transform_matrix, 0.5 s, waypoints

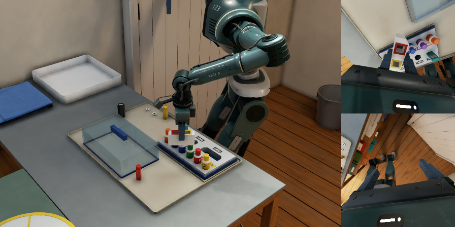R 306 -294 350, 0 0 -100, 0 -100 0, 110. L 279 498 149, 0 0 -100, -1 -100 0, 31. Base. Camera 353 1710 985, -2 -85 -53, -100 3 0
right matrix: 1.000 0.000 0.000 0.306 0.000 -1.000 0.000 -0.294 0.000 0.000 -1.000 0.350; gripper: 0.110
left matrix: 1.000 -0.009 0.003 0.279 -0.010 -1.000 0.003 0.498 0.003 -0.003 -1.000 0.149; gripper: 0.031
base: 0.000 0.000 0.000

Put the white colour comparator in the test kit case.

right matrix: 1.000 0.000 0.000 0.306 0.000 -1.000 0.000 -0.294 0.000 0.000 -1.000 0.351
left matrix: 0.816 -0.578 -0.001 0.178 -0.578 -0.816 0.000 0.461 -0.001 0.001 -1.000 0.129; gripper: 0.025
base: -0.001 0.000 0.000
